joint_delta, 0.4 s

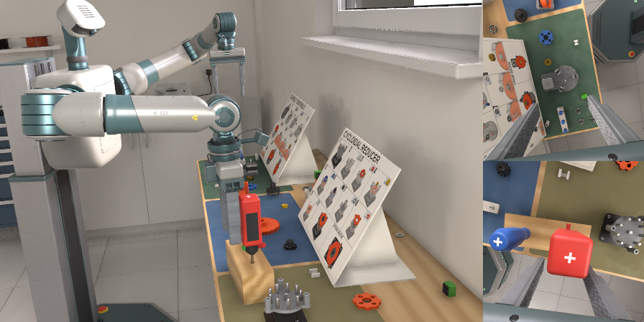R joints 118 69 -122 88 100 -84 -1, 575 -567 152, 1 0 -100, 30 -96 0, 66. L joints 110 58 -82 116 111 -107 -21, 486 319 313, 0 0 -100, -99 -13 0, 83. Torso joints 635. Base. Camera 716 -1596 606, -10 96 -28, 99 9 -6

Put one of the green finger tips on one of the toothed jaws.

R570505510499518431528500 L499500500500499501500500 B500500500
